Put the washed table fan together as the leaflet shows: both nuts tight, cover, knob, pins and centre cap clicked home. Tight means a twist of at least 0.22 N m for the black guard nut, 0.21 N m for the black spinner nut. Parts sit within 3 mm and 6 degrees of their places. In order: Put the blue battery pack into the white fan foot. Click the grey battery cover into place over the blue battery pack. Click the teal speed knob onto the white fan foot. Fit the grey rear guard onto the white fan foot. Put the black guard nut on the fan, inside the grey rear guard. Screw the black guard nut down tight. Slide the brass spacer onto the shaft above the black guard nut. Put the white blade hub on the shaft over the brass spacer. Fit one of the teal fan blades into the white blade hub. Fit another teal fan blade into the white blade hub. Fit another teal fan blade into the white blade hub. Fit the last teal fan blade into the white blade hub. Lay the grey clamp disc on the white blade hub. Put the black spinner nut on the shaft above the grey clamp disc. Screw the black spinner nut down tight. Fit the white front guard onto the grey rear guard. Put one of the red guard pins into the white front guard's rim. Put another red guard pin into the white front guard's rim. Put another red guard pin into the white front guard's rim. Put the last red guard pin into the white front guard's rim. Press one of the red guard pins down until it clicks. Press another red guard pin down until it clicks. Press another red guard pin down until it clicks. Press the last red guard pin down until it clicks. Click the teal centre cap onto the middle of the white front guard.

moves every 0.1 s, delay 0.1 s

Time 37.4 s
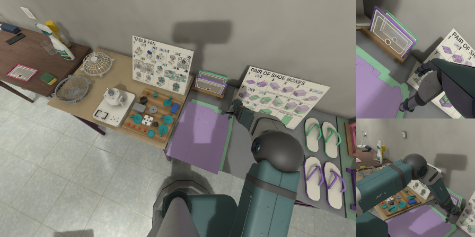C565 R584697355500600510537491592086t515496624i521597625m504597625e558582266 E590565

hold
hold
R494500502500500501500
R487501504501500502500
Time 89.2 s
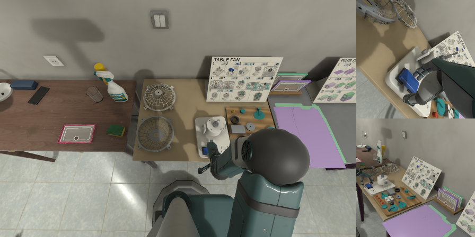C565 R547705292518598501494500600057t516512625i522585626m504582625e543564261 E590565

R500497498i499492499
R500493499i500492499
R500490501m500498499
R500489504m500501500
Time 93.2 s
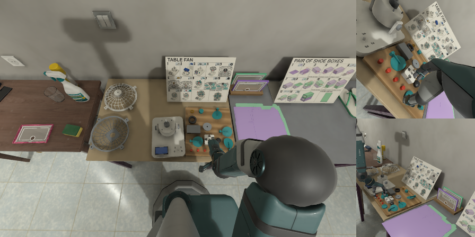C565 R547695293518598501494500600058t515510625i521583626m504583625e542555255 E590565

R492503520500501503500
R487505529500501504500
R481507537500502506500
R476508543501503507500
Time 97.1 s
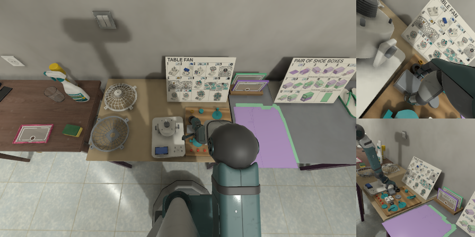C565 R525709329498600500502500600047t515515624i521577625m504577625e530575268 E590565

R500493499500500500500
R500490499
R498486495
R496482487500499500500
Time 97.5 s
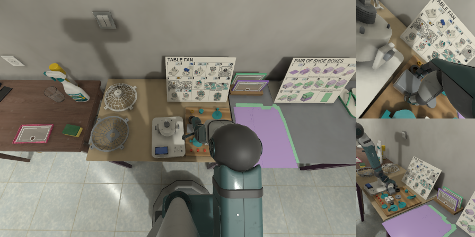C565 R525706329498600500502500600047t515515624i522577625m504577625e530572267 E590565

R493483476500498500500
R491487467500498500500
R489491459500497500500
R488492453500497500500
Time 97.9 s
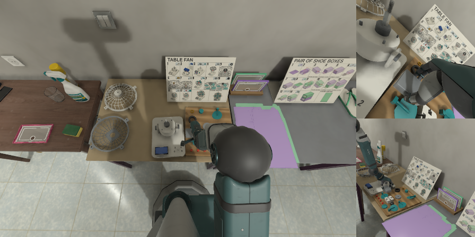C565 R522699318498600500500500600047t515515624i522577625m504577625e528564262 E590565

R489492453499497500500
R491493459499497500500
R494495469
R496497480
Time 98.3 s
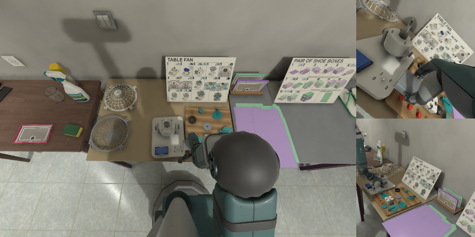C565 R518696299498600500495500600047t515515624i522577625m504577625e525557257 E590565

R497499490499499500500
R498500496
hold
hold
B499500500
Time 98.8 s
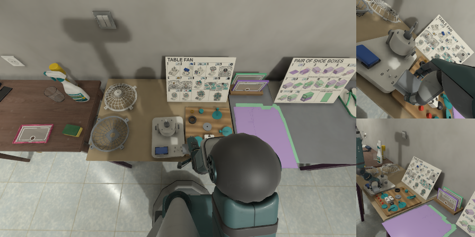C565 R517696295498600500494500600047t515515624i522577625m504577625e525555256 E590565

B492500500
B478500500
B462500500
B450500500
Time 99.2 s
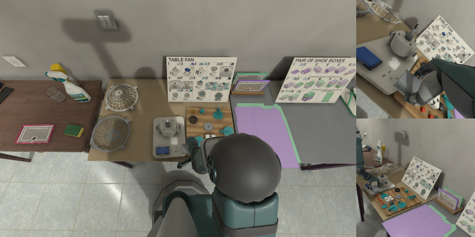C565 R516696295497600499494500600047t515515624i522577625m504577625e523556256 E590565

B444500499
B443500499
B446500499
B455500500
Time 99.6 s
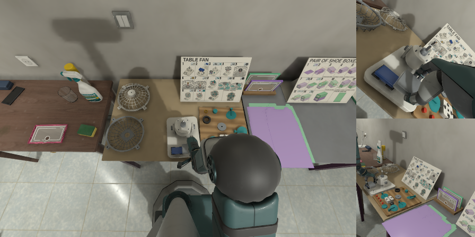C565 R517696295498600499494500600047t515515624i522577625m504577625e524556256 E590565

B468500500
B483500500
hold
hold
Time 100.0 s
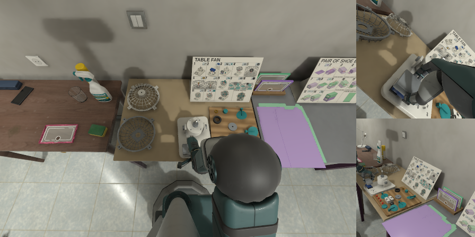C565 R517696295498600499494500600047t515515624i522577625m504577625e525555256 E590565

hold
hold
hold
hold
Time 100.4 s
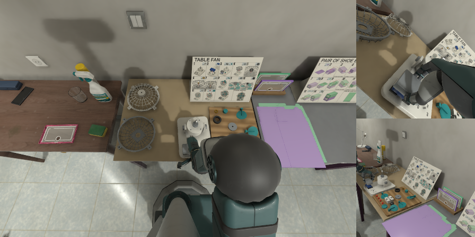C565 R517696295498600499494500600047t515515624i522577625m504577625e525555256 E590565

R501505500
R500509500
R501511500
R501511499
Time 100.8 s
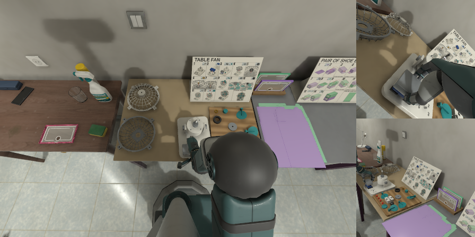C565 R517698296498600499494500600047t515515624i522577625m504577625e525557257 E590565

R501507499
R500502500
hold
hold
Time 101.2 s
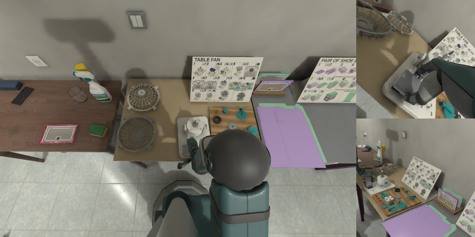C565 R517701295498600499494500600047t515515624i522577625m504577625e524560259 E590565

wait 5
R499501500500499499500
R499504500500498499500
R499507500
R499508500
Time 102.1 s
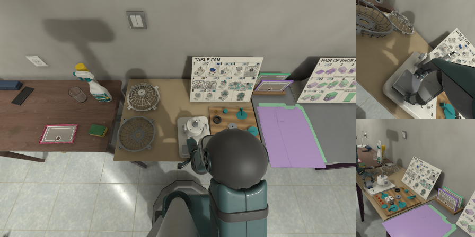C565 R517702295499600499493501600047t515515624i522577625m504577625e524561260 E590565

R500508500
R500507499
hold
R500501500
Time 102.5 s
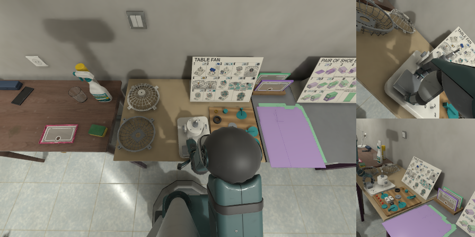C565 R517705295499600499493501600047t515515624i522577625m504577625e524564262 E590565

hold
hold
R500502500
R500504500i498479495m501488496
R500506500
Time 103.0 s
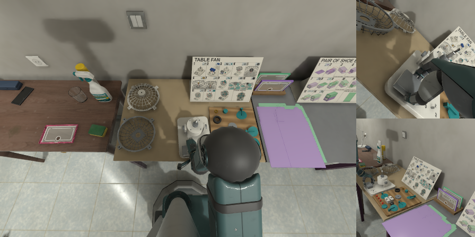C565 R517705296499600499493501600047t515515624i522577625m504577625e524565262 E590565

R500506500
R500506499
R500508499
hold
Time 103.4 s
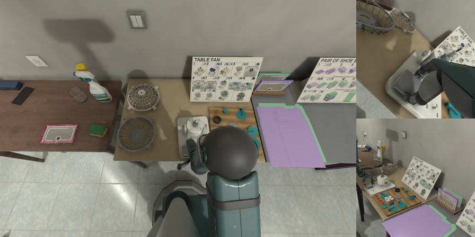C565 R517707296499600500492500600047t515515624i520577625m504577624e524566264 E590565

hold
R500504499i501479496m500489498
R500502499
R500500499
R500498499
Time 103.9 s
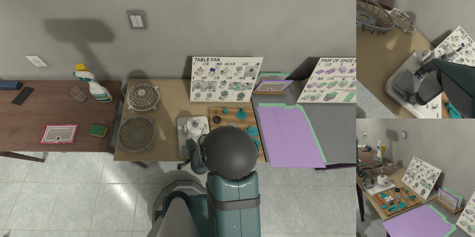C565 R517707296499600500493500600047t515515624i521577625m504577625e524566263 E590565

R500498499
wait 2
Rt501517497i499489498m500494498
Rt500499500i500499500m500499500
Rt500498500i500502500m500502500
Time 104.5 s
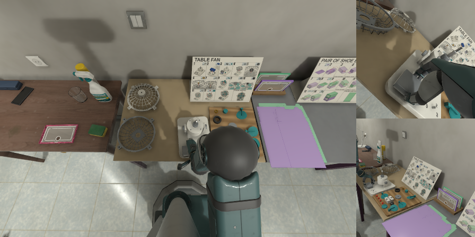C565 R517706295499600500493500600048t515515624i521578625m504578625e524566263 E590565

Rt500496500i500504500m500504500
Rt500492500i500508500m500509500
Rt500493500i500508500
Rt500497500i500504500m500503500
